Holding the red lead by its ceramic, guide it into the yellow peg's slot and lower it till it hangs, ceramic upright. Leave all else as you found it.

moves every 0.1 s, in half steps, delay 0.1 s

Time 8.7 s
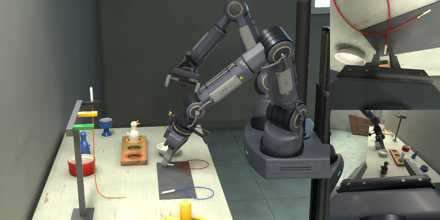C517 R514639775483519403404474512110e576569831 L496676671458589517463500407026e582576657

hold
hold
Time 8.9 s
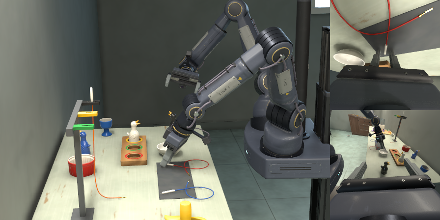C517 R514639775483519403404474512110e576569831 L496676671458589517462500408026e582576657

L503500500500500500474
hold
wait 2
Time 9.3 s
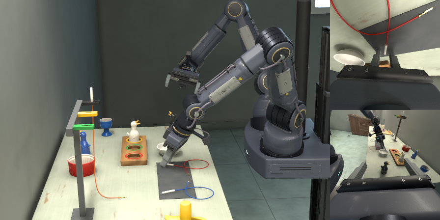C517 R514639775483519403404474512110e576569831 L496676671458589517462500408026e582576657

hold
hold
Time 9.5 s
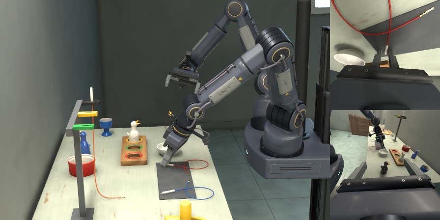C517 R514639775483519403404474512110e576569831 L496676671458589517462500408007e582576657

hold
hold
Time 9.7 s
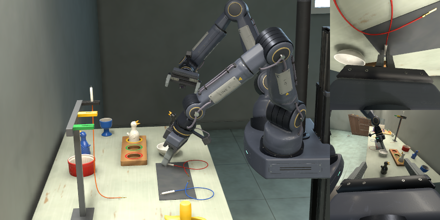C517 R514639775483519403404474512110e576569831 L496676671458589517462500408005e582576657

hold
hold
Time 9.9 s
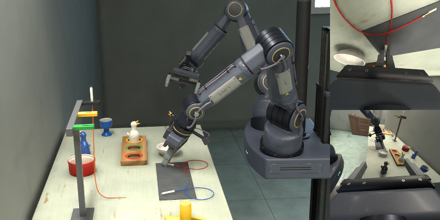C517 R514639775483519403404474512110e576569831 L496676671458589517462500408005e582576657

L501480498499498502500
L500456497500496503500
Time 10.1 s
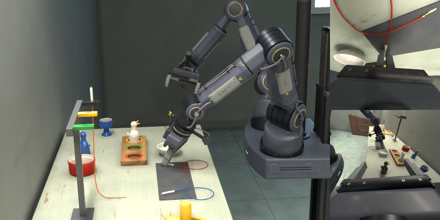C517 R514639775483519403404474512110e576569831 L496676671458589517462500407005e583575657

L498432493500492507500
L497418488497488510500
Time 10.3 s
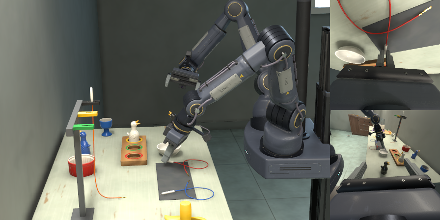C517 R514639775483519403404474512110e576569831 L496670671456588516464499407005e587572660

L496402479498484513500
L494398471498484516500
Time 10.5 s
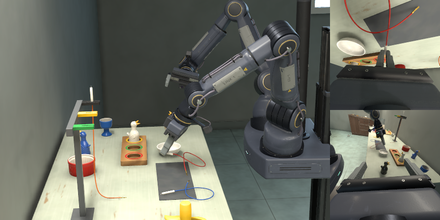C517 R514639775483519403404474512110e576569831 L495661669451586513469496405005e593569665

L490400463498484516500
L490400457498484516500
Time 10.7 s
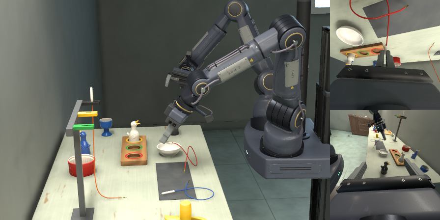C517 R514639775483519403404474512110e576569831 L494649665445583509476494403005e598566669

L489402452500484517500
L490406447500484517500
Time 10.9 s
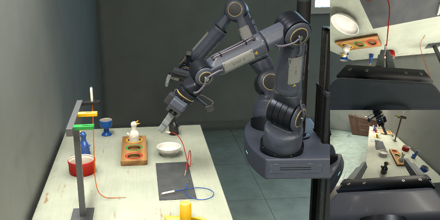C517 R514639775483519403404474512110e576569831 L493638660440580505482492402005e601564672

L490408440498484519500
L488412439500484517500
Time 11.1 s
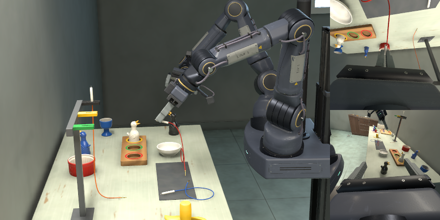C517 R514639775483519403404474512110e576569831 L491628654435576501489491401005e603564675

L486414435500484517500
L485418429500484517500
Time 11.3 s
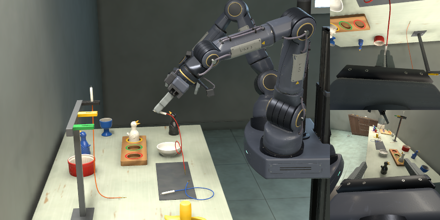C517 R514639775483519403404474512110e576569831 L490618647430571497495491401005e604563675

L487422428500486517500
L487422423500486517500
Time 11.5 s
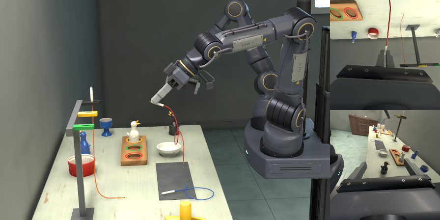C517 R514639775483519403404474512110e576569831 L488610639426567492502491400005e603564674

L489426422500488517500
L487428420500486520500
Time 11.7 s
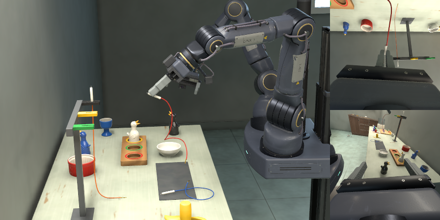C517 R514639775483519403404474512110e576569831 L486601630422562489507491401005e601564672

L485434416500486520500
L485436414500488520500
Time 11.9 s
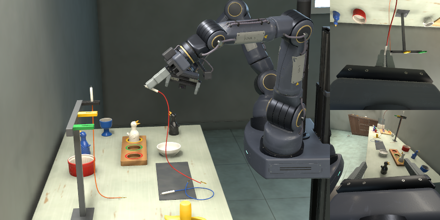C517 R514639775483519403404474512110e576569831 L485593621419556485513492401005e599566670

L485440409501488518500
L485442409502486521500e469528452
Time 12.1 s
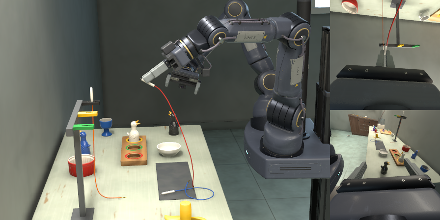C517 R514639775483519403404474512110e576569831 L483587611416551481518493402005e595568665

L484446411502486521500e468532449
L487452408500488520500
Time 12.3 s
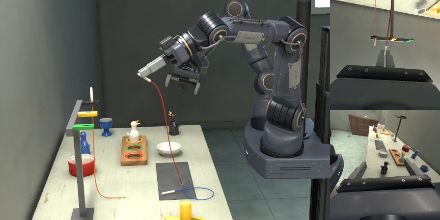C517 R514639775483519403404474512110e576569831 L481581601413545477523496403005e592572659

L486462422500490517500
L489472437501492516500
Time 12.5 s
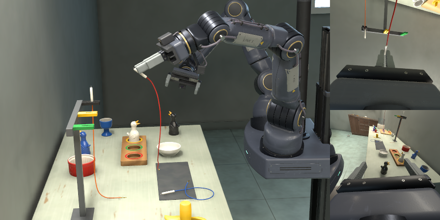C517 R514639775483519403404474512110e576569831 L480577593412540475526498404005e589574657

L496482465
R502498501
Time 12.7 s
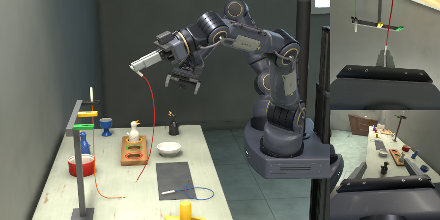C517 R514639775483519403404474512110e576569831 L478574584410535472530500405005e585579652

hold
L503498502500498500500
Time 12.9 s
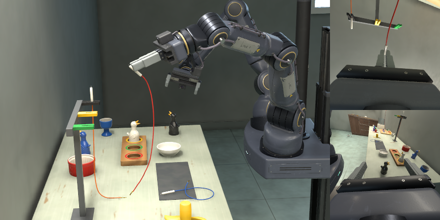C517 R514639775483519403404474512110e576569831 L478574584410534472530500405005e585579652

L503498502
hold
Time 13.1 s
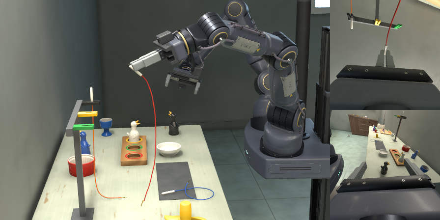C517 R513639775483519403404474512110e576569831 L478574584411534471531500405005e585578652

hold
hold
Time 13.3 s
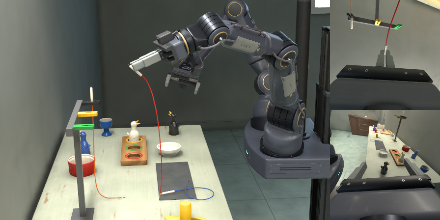C517 R513639775483519403404474512110e576569831 L478574584411534471531500405005e585578652

hold
hold
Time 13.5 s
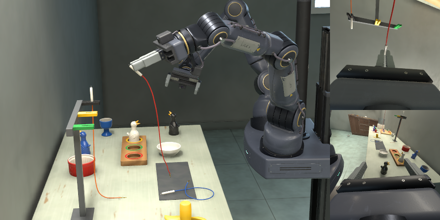C517 R513639775483519403404474512110e576569831 L478574584411534471531500405005e585578652

hold
hold
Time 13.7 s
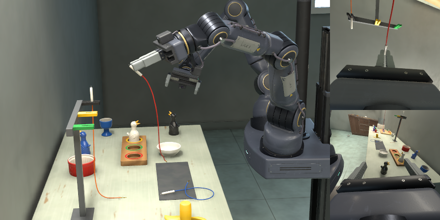C517 R513639775483519403404474512110e576569831 L478574584411534471531500405005e585578652

hold
hold
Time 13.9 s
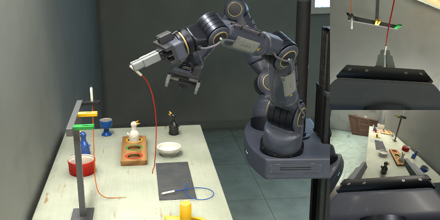C517 R513639775483519403404474512110e576569831 L478574584411534471531500405005e585578652

hold
hold
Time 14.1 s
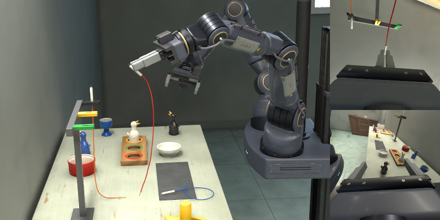C517 R513639775483519403404474512110e576569831 L478574584411534471531500405005e585578652

hold
hold
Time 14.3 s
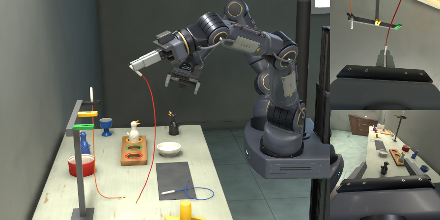C517 R513639775483519403404474512110e576569831 L478574584411534471531500405005e585578652

hold
hold
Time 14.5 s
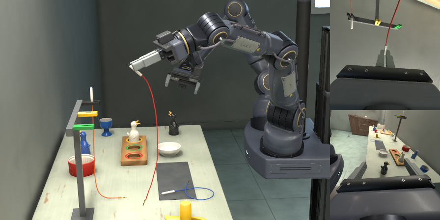C517 R513639775483519403404474512110e576569831 L478574584411534471531500405005e585578652

hold
hold
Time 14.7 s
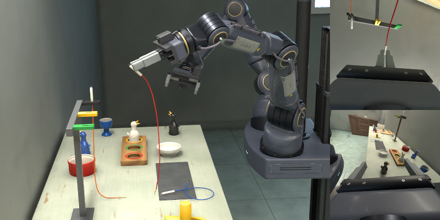C517 R513639775483519403404474512110e576569831 L478574584411534471531500405005e585578652

hold
hold
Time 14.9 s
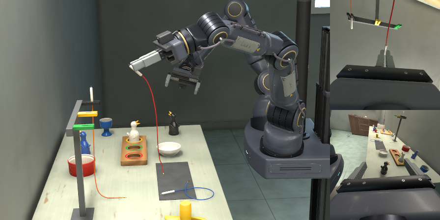C517 R513639775483519403404474512110e576569831 L478574584411534471531500405005e585578652

hold
hold
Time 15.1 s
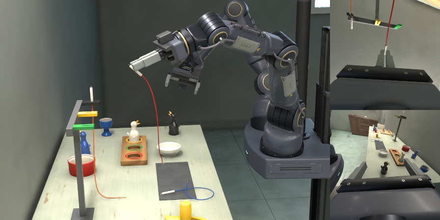C517 R513639775483519403404474512110e576569831 L478574584411534471531500405005e585578652

hold
hold
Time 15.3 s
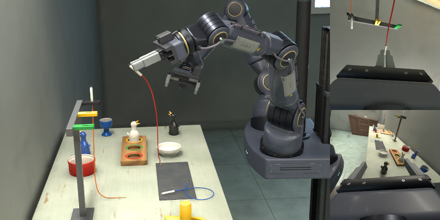C517 R513639775483519403404474512110e576569831 L478574584411534471531500405005e585578652

hold
hold
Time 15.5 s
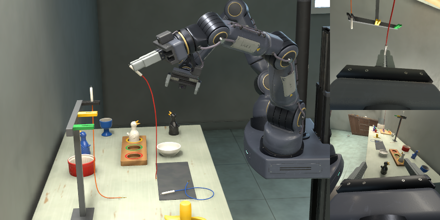C517 R513639775483519403404474512110e576569831 L478574584411534471531500405005e585578652

hold
hold
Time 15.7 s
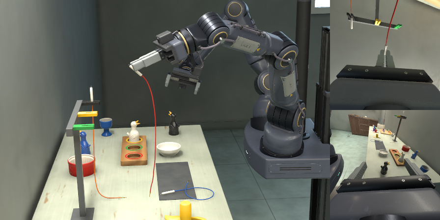C517 R513639775483519403404474512110e576569831 L478574584411534471531500405005e585578652

hold
hold
